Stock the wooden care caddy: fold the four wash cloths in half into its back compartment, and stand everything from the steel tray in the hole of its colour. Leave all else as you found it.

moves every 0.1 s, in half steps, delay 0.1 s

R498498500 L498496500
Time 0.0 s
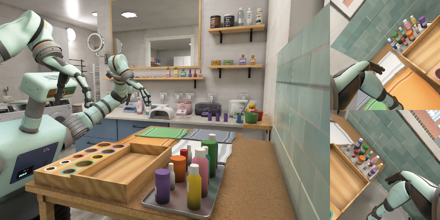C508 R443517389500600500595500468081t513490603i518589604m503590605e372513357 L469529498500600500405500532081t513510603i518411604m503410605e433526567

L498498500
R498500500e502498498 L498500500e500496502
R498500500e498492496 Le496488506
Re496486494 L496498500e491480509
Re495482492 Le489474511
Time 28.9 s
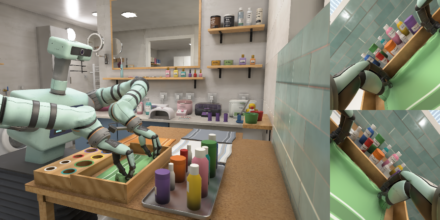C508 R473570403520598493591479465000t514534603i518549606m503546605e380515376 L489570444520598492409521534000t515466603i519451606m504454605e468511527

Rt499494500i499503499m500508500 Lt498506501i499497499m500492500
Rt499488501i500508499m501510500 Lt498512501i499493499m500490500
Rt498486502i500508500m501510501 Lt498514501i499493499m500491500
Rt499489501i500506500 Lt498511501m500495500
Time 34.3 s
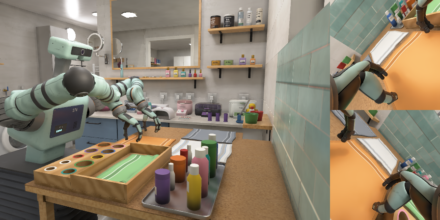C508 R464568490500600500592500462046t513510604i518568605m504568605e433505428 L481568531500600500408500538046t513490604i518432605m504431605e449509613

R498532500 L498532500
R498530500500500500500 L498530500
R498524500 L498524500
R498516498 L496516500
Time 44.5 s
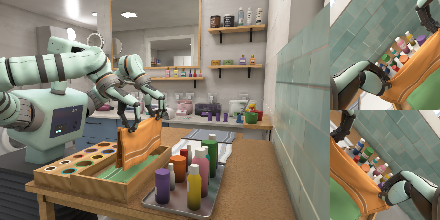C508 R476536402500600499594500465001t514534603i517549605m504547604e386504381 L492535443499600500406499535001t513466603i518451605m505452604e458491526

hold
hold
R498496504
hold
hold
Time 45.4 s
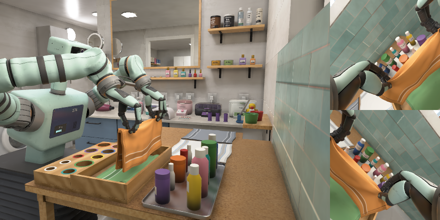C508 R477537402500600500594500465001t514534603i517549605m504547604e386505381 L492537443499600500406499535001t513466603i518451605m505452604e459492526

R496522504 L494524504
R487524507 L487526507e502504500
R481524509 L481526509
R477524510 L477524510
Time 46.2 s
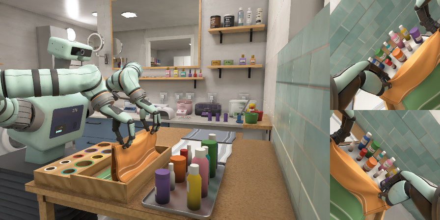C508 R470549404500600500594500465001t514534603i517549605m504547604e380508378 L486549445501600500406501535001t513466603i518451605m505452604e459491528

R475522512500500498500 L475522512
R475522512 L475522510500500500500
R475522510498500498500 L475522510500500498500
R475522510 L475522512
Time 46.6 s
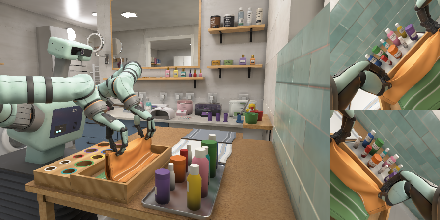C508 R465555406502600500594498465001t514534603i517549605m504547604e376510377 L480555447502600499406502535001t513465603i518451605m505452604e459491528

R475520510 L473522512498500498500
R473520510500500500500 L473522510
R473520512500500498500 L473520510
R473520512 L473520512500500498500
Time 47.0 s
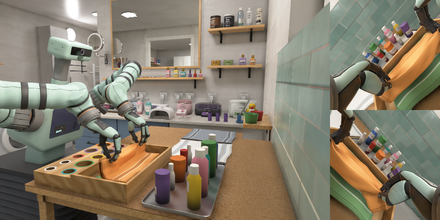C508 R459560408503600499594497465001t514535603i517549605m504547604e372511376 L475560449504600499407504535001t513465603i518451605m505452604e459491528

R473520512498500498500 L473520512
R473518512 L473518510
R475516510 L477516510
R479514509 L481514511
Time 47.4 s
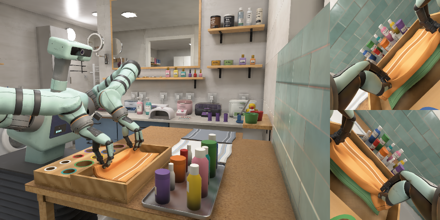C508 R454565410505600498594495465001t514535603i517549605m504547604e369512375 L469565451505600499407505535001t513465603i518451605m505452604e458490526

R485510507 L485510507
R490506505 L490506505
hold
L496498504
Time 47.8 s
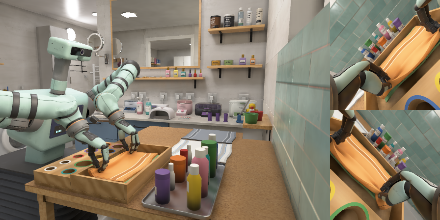C508 R451568410504600499594495465001t514535603i517549605m504547604e368512375 L467568452505600499407505535001t513465603i518451605m505452604e458490526

hold
hold
Lt504472485
Rt502519490i500484493m500495497 L500498502498500498500t502481491i499516493m499506497
Rt500502499i501497498m500503500 Lt500498499i499503498m499498500
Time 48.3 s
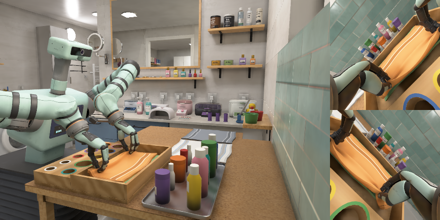C508 R451568410504600499594495465001t514535603i517549605m504547604e368512375 L467568452505600499407505535001t513465603i518451605m505452605e457490526

R498498504t499489502i501506500m500509501 L498496502500500500500t499511502i499494500m499492501
Rt499487502i501508500m500509501 Lt499513501i497492500m500492500
Rt499486502i500508501m500508501 Lt499514501i498492500m500493500
Rt499493500i500504500m500503500 L500498504t500507500i499496500m500497500
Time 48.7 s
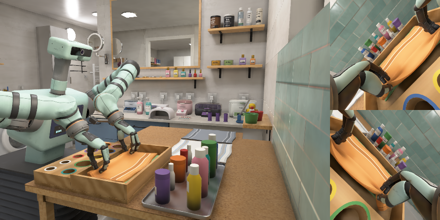C508 R451568411504600499594496465018t513525604i518555605m504555605e368513375 L467568451505600499407505535017t513475604i518445605m504444605e457490526

Rt500499500 Lt500501500i500499500
Ri500499500m500499500 Lm500501500
hold
L498496502
hold
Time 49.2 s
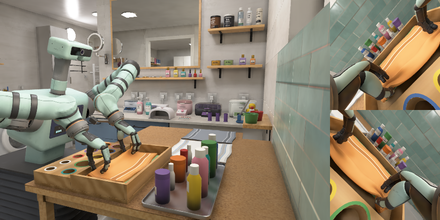C508 R451568411504600499594496465023t513522605i518557605m504557605e368513375 L467568452505600499407505535022t513478604i517443605m504443605e457490526

hold
R500484502 L500486502
R500472502 L500472502
R498460502 L498460504
R500448504t500497500i500502500m500503500 L500448506t500504500i500497500m500496500
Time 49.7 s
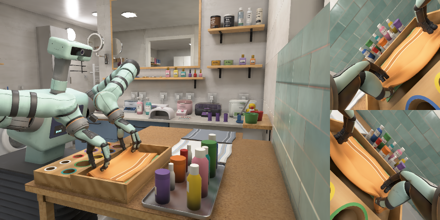C508 R451564410504600499594496465022t513522605i518557605m504557605e367511375 L467564451505600499407505535022t513478604i517443605m504443605e457488527

R511442517t500492500i500508500m500508500 L511442519t500509500i500491500m500491500
R524442534t500488500i500512500m500512500 L524444534t500511500i500489500m500489500
R538462553m500509500 L538462551500500502500t500509500
R549482566i500505500 L549482566
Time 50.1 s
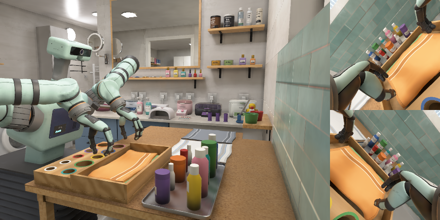C508 R455553415504600499594495465040t513514605i518566606m504566606e376509377 L470553456505600498407505536040t513487604i517434605m504434605e458484538

R553492572500502500500t500498500e598488529 L555494572500500502500m500498500
R551496572500502502500 L553496572502500502500
R549496572 L551496572
R549496572 L551496570502500502500
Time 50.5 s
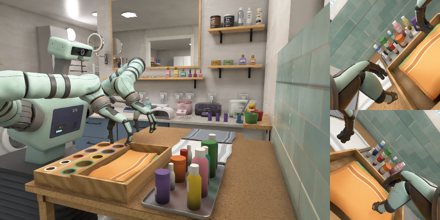C508 R467552430502600499593497464046t513510605i518568605m503568605e396506384 L483552472503600498407504536046t513490604i517432605m504431605e463486555

R549494570502500500500 L553496570
R551496570 L553496570
R551496572500502500500 L553496570502502502500
R551496572500502500500 L553496572
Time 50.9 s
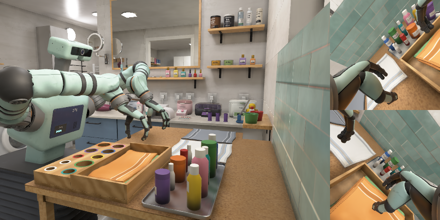C508 R478552446501600499593499464046t513510605i518568605m503568605e413505396 L495552487502600499407502536046t513490604i517432605m504431605e465491571

R551496570 L551496572e496518558
R551498566502500500500 L553498568
R558502558 L560500557500500502500
R567508545 L567508545
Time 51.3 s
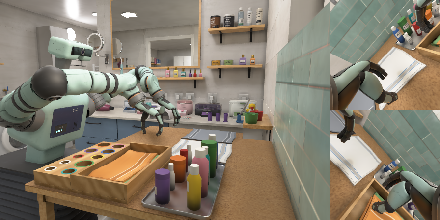C508 R491552461500600500593500463046t513510605i518568605m503568605e425505411 L507552502501600499407501537046t513490604i517432605m504431605e464495583

R574516525 L574516527502500500500
R579522510500500498500 L579520512
R580524500 L580524502
R576526498 L578524500
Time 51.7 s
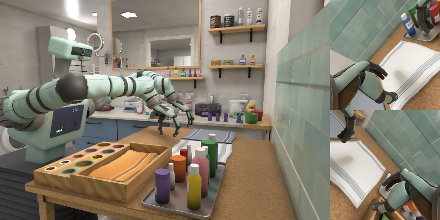C508 R508556467499600500593501462046t513510605i518568605m503568605e433511424 L525556508499600500407499537046t513490604i517432605m504431605e468502581

R572524497 L570522499
R564520497 L562520499
R552516498 L552516498
R542512497 L540510497498502498500e514522467
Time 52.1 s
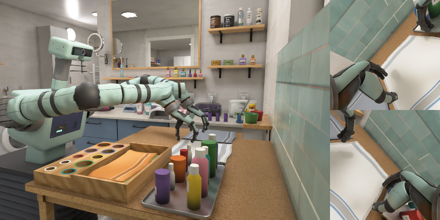C508 R524562467499600500593501463046t513510605i518568605m503569605e438518437 L541562508499600500407499537046t513490604i517432605m504431605e473509574

R528506496 L526506496
R516504495 L514502497
R506500494 L504500496
hold
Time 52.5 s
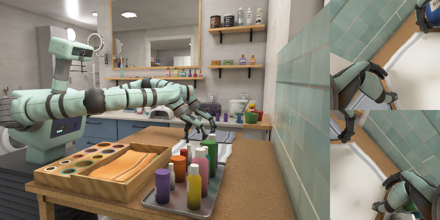C508 R530564467500600500593500462046t513510605i518568605m503568605e440521444 L547564508499600500408500538046t513490604i517432605m504431605e474510571

hold
hold
hold
hold
R492498497
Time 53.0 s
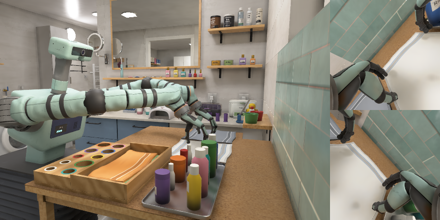C508 R530564467500600500593500463046t513510605i518568605m503568605e440521444 L547564508500600500407500538046t513490604i517432605m504431605e474511571

R490498495 L496494496
R492496493
hold
hold
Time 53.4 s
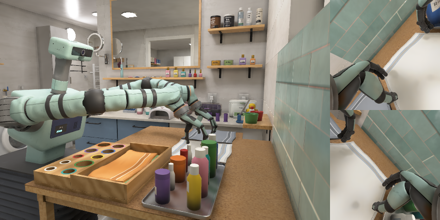C508 R530564466500600500593500463046t513510605i518568605m503568605e439521442 L547564507500600500407500538046t513490604i517432605m504431605e474510571

hold
R494504500 L496502500
R494510500 L494510498
R494518498 L494518498
R494524498500502500500 L496524500
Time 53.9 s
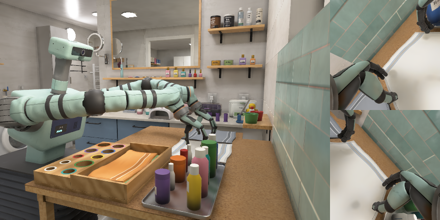C508 R530566466500600500593500463046t513510605i518568605m503568605e440522442 L546566507500600499407500538046t513490604i517432605m504431605e474511571

R494528498 L494530500
R494532500 L494532500502500498500
R494528500 L494528500
R494522498502500500500 L494522498
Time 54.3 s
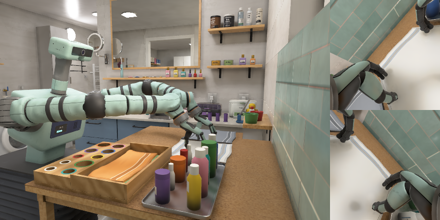C508 R529573466500600500592500462046t513510605i518568605m503568605e440526441 L546573508500600500407500538046t513490604i517432605m504431605e475514571

R494516498 L494514498
R496508498 L496508500
L496504500
R496504500
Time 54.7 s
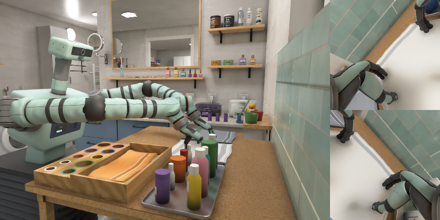C508 R529576466500600500592500462046t513510605i518568605m504569605e440527441 L546576507501600500407501538046t513490604i517431605m504431605e475516570

Lm500501500
hold
Rt500502500i500498500m500497500 Lt500498500i501503500m500503500
R496504498500500500500t500507500i500496500m500498500 Lt500495500i500503500m500502500
Rt501516498i500490499m500495499 L498502500500500500500t501486498i500509499m500504499
R496504498500500500500t502528494i500482497m500491498 Lt502474495i500516498m500508499
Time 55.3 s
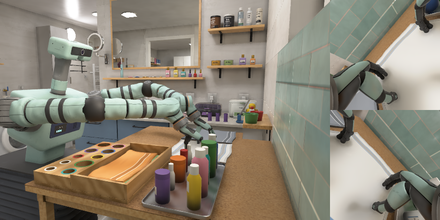C508 R529576466501600500592499462045t513511605i518568605m504568605e440527441 L546576507501600500407501538044t512489604i517432605m503431605e475516570

Rt503534489i499478494m500487497 Lt503466489i500522495m500512497
Rt502524492i499483496m500489498 L498502500500500500500t502476492m500511498
Rt500506499i500493499m500494500 L496500500t500493498i500509498m500507499
Rt499497502i500497500 Lt499502502i500503500m500503501
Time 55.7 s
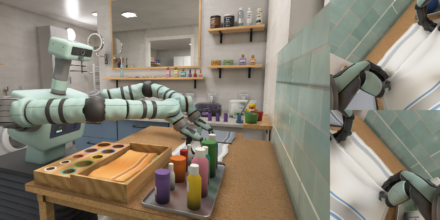C508 R530577466501600500592499462006t514536599i517553603m504556602e440528441 L546577507501600500407501538006t514463599i518447603m504443602e475516571

Rt499496502i500498500m500499501 Lt499504503i500502501
R494502500500500500500t499493502i500500501m500501501 Lt499507503i500500501m500499501
Rt499488503i500505501m500504501 Lt499513503i500496501m500496501
Rt499485503i501508502m500506502 Lt499516503i500492501m500495502
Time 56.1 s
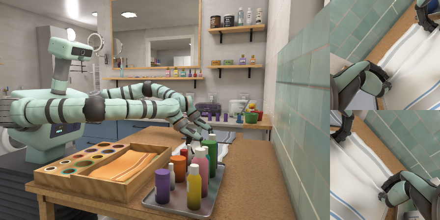C508 R529576466501600500592499462010t514532602i517554604m504555604e440527440 L546576507501600500407501538010t513468602i518446604m504444604e475516571

Rt499486502i501508501m500506501 Lt499515503i500492501m500495502
Rt499487502i501508501m500506502 Lt500512502i500492501m500495502
Rt500489501i500507501m500505501 Lt500510501i500494501m500496501
Rt500490501i500507501m500505501 Lt500509501i500495501m500496501
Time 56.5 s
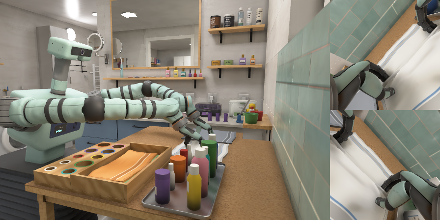C508 R529576466501600500592499462027t513520604i518559605m504560605e440527441 L546576507501600500407501538028t513480604i518439605m504440605e475516571

Rt500491501m500505501 Lt500508500
Rt500501500i500501500m500501500 Lt500498500i500501500m500501500
R498504498t501510499i500495499m500497500 Lt501491499i500505499m500503499
Rt501518496i500489498m500494499 Lt501484497i500509498m500505499
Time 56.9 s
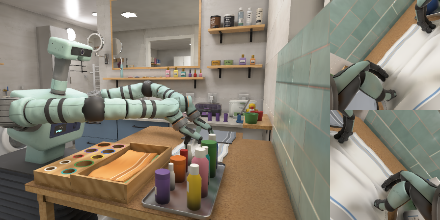C508 R529576466501600500592499462033t513517604i518562605m504562605e440527441 L546576507501600500407501538033t513484605i518438606m504439605e475516571

Rt502526493i499484496m500492498 Lt502478494i500513497m500507498
Rt503528489i499482494m500490497 Lt503473490i499516495m500509497
Rt502517493i500488496 Lt502482493m500508498
Rt501508497i500492498m500496500 Lt501492498i500507499m500505500
